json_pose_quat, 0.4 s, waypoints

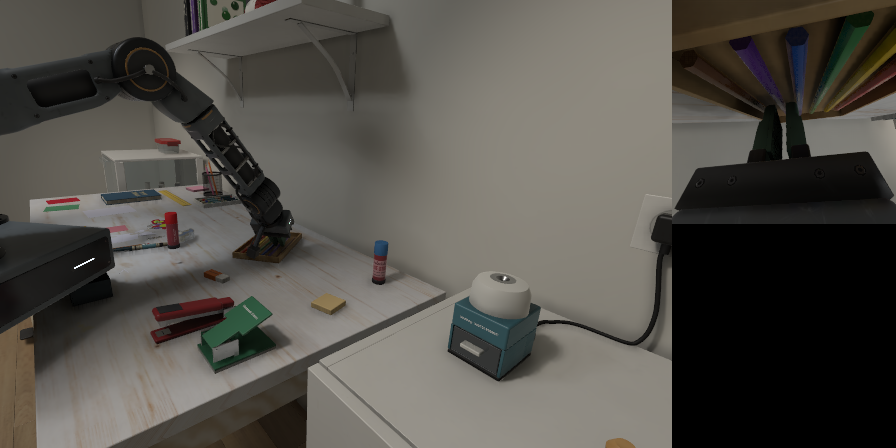R 413 524 29, 7 64 -77, -100 9 -2, 9. Camera 654 -397 365, -9 95 -29, 99 11 4
{"arm": {"position": [0.413, 0.524, 0.029], "rotation": [0.257, -0.636, 0.692, 0.224], "gripper": 0.009}}

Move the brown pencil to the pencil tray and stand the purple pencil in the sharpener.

{"arm": {"position": [0.413, 0.523, 0.023], "rotation": [0.255, -0.637, 0.693, 0.223], "gripper": 0.000}}
